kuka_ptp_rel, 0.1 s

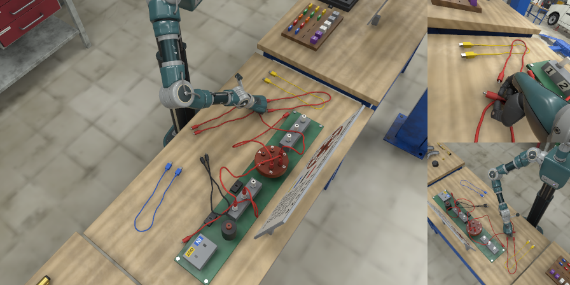R joints 35 42 -90 89 48 -20 27, 373 -39 798, -26 21 -94, 78 63 -7, 5, tips 18 32 107, 18 61 108, 6 43 74, -10 40 66, -21 39 60. Torso joints 890. Base. Camera 782 -1017 2181, -30 44 -85, 87 49 -5

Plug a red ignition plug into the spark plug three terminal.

GRIP(1.2)
SET_thumb({thumb_x 0.0, thumb_y 1.7, thumb_z 0.1})
SET_index({index_x 0.0, index_y -1.2, index_z 0.1})
